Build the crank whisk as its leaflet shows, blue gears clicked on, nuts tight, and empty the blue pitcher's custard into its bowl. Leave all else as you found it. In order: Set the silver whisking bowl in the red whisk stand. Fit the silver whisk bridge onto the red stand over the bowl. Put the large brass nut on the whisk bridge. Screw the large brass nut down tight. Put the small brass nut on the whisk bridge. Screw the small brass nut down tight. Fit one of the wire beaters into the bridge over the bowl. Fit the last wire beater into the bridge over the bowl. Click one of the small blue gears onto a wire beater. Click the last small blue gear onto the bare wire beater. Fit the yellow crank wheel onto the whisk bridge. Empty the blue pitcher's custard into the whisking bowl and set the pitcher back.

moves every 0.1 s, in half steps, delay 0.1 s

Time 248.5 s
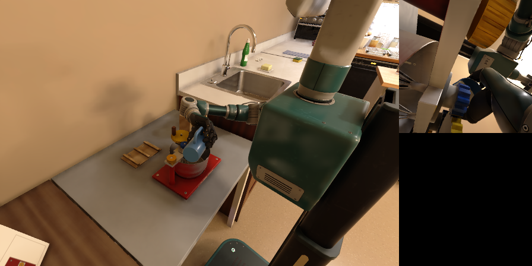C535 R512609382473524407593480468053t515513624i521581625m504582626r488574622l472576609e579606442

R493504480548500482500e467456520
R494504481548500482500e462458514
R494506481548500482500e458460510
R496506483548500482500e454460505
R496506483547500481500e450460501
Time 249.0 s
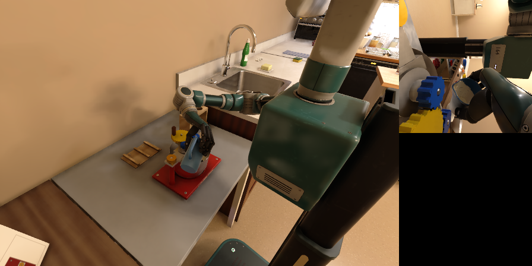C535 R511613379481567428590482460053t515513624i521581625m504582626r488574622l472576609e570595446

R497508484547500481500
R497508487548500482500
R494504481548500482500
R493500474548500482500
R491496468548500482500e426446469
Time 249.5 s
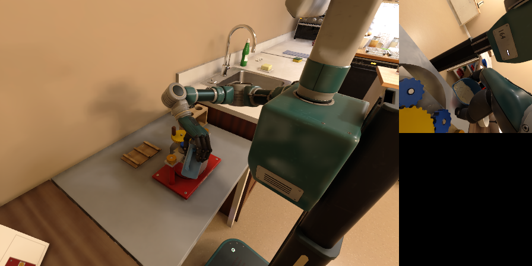C535 R510616376496594465587486452053t515513624i521581625m504582626r488574622l472576609e554584444

R490492467547502484500e422426465
R489486472538512483500e443438470
R489480475528524484500e463464476
R481482474515536487500e477482483
R471490470505546488500e489498491
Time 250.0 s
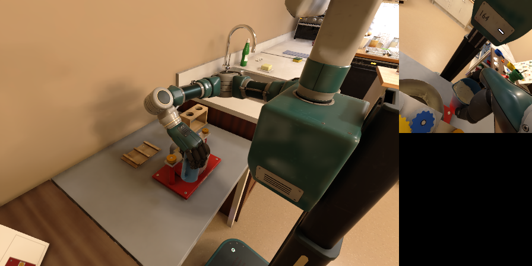C535 R507614371512599502580491441053t514513624i521581625m503582626r488574622l472576609e537570436

R466496466501550489500e495506494
R466498463501550492500e495506494
R464500465501550492500e500512497
R466500466501550492500e502522496
R466502466501550492500e504520499
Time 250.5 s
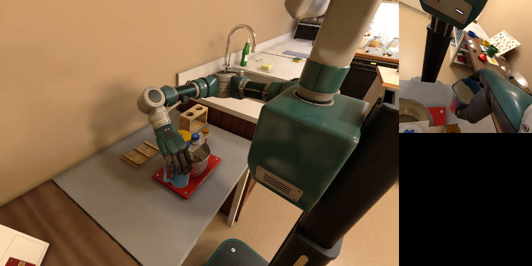C535 R499613362523597498544487411053t514513624i520581625m503582626r488574622l472576609e535571434

R467504468501550492500e504510502
R468510469502550490500e505506503
R470514471502552490500e507506505
R472518471501552492500e509506508
R475522474502550493500
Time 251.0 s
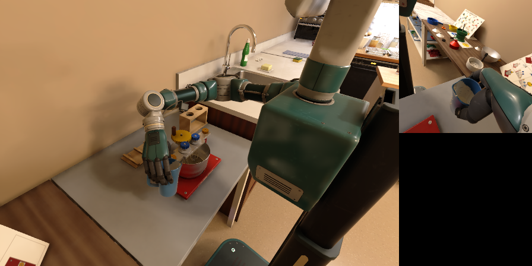C535 R489615353529595487497487401053t514513624i520581625m503582626r488574622l472576609e536574434

R476528476503550492500
R476532476502550490500
R476534476501550492500
R479534476501550492500e501490504
R479534476502550490500e496482501
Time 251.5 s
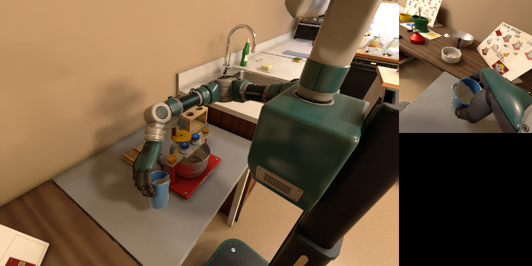C535 R482623346529592475451492413053t514513624i520581625m503582626r488575622l472576609e538575435

R478534477503550492500
R478532477503548492500
R480532477502544493500
R487530482500532494500
R494528490500520497500
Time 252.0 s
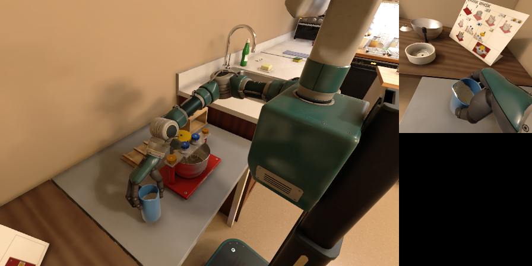C535 R476632340523591465417499444053t514513624i520581625m503582626r488575622l472576609e534569434

R499516496
R500504497
R502500499
hold
R502498499502500499500
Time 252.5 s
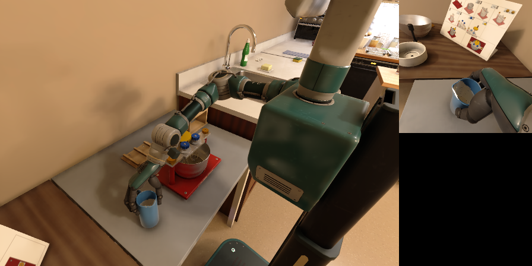C535 R475636339521591463413500451053t514513624i520581625m503582626r488575622l472576609e533570432

hold
hold
hold
R502500499
R502504499
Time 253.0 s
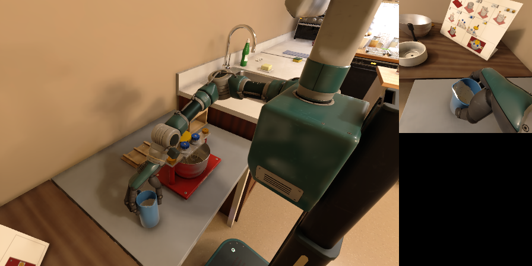C535 R475636339522591464413501451053t514513624i520581625m503582626r488575622l472576609e533570432

R502510499e499500498
R502512499
R502498499
R500498500
hold
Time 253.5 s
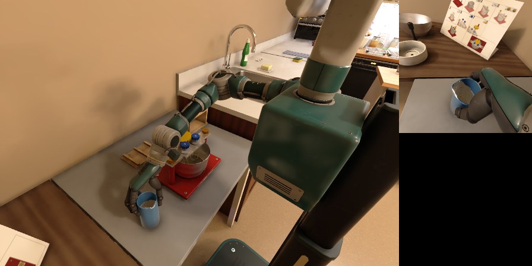C535 R475637339522591464413501451053t514513624i520581625m503582626r488574622l472576609e533570432

Rt503537490i500477496m501485496r500496499
hold
hold
Rt503536491i499479497m501486497r500497500
Rt501518498i499490499m500493499r500499500
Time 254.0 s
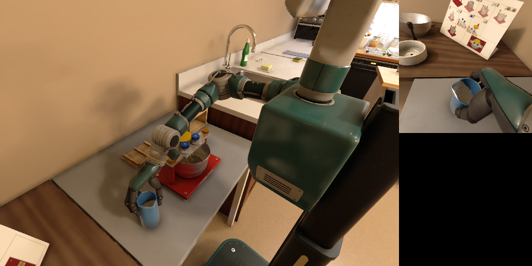C535 R475638339522591464413501451053t514513624i522581625m504582626r487574621l472576609e533570432

Rt499500500i499500500m499500500r501500500
Rt500499500i500501500m500501500r500501500l500501500
Rt500499500i500502500m500502500r500502500l500502500
Rt500499500i500502500m500502500r500503500l500503500
Rt500498500i500503500m500503500r500504500l500504500
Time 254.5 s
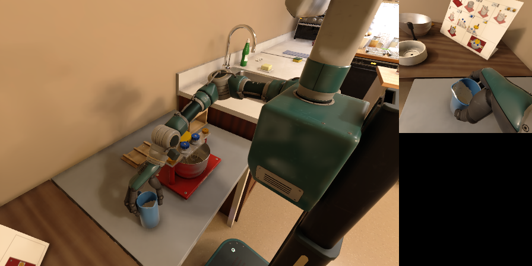C535 R475637339522591464413501451058t514510624i521583626m504584626r487575622l472577609e533570432

Rt501491500i500508500m500508500r500513500l500513499
Rt501488500i500513500m500513500r500516500l500516498
Rt501486500i500516500m500516500r500517500l500516495
Rt500487499i500511499m500514499r500514500l500512495
Ri500506499r500510500
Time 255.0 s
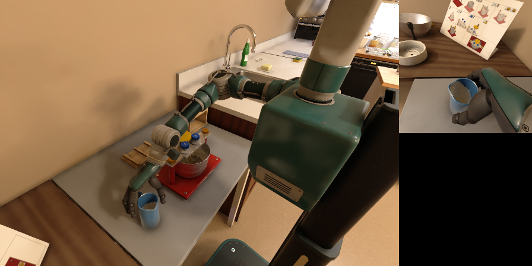C535 R475637339522591464413501451086t515497625i521598626m503598626r487593622l472595607e533570432

Rm501502499r500507500
Rl500501499
hold
hold
hold
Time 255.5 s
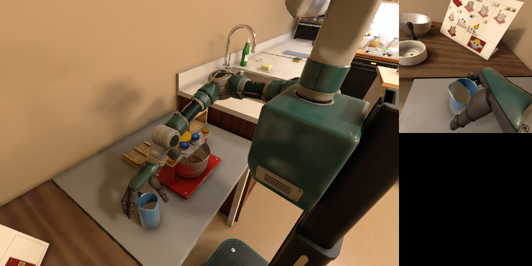C535 R475637339522591464413501451096t515489623i521604625m504605625r487605622l472601604e533570432

hold
hold
R498488501
R494468511
R489442520
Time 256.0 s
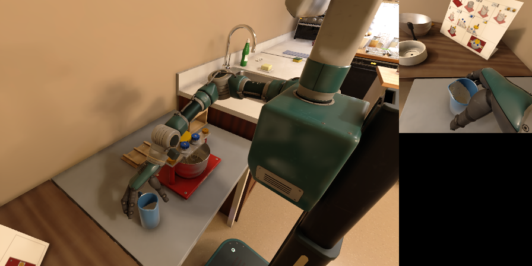C535 R475637340522591464413501451096t515489623i521604625m504605625r487605622l473600605e533569432

R485424526
R487410525
R489402520e508448512
R491402513
R494406508
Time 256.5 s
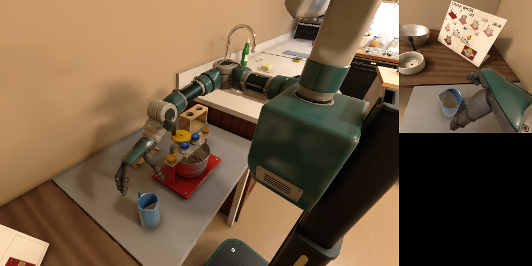C535 R471615346521591463413501451096t515489623i521604625m504605625r487605622l473600605e536558436

R498424504
R500446503
R500470500
R499488498
hold
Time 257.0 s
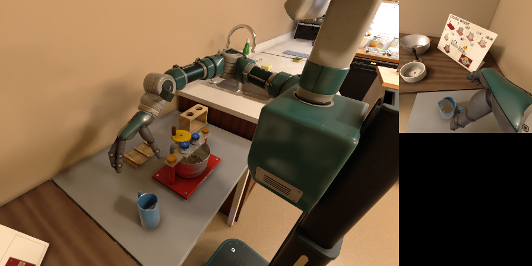C535 R470597348521591463413501451096t515489623i521604625m504605625r487605622l473600605e538550437

hold
hold
hold
hold
hold
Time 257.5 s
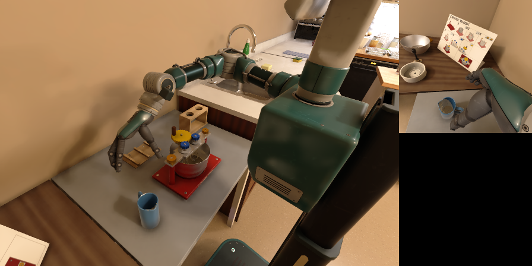C535 R470597348522591463413501451096t515489623i521604625m504605625r487605622l473600605e537550437

R503502497
hold
hold
hold
hold
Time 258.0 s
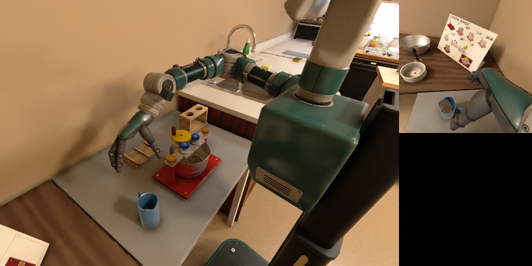C535 R470598348522590463413501451096t515489623i521604625m504605625r487605622l473600605e538551437

hold
hold
hold
hold
hold
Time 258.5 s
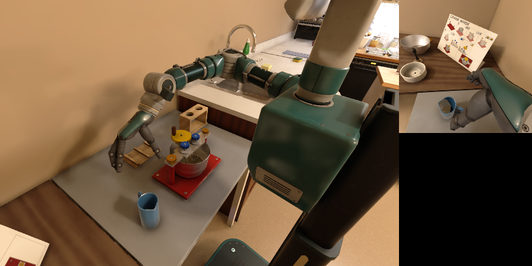C535 R470597348522591463413501451096t515489623i521604625m504605625r487605622l473600605e538551437

hold
hold
R500500497
hold
hold
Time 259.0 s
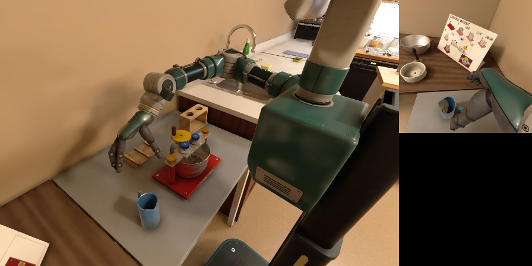C535 R470597348522591463413501451096t515489623i521604625m504605625r487605622l473600605e538551437

hold
hold
hold
hold
hold
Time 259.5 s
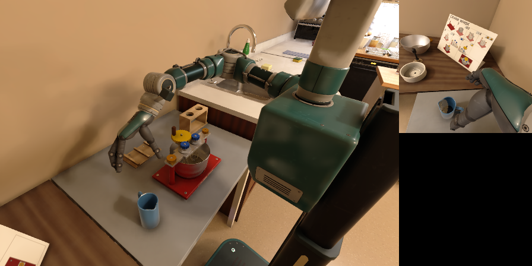C535 R470597348522591463413501451096t515489623i521604625m504605625r487605622l473600605e537551437

done
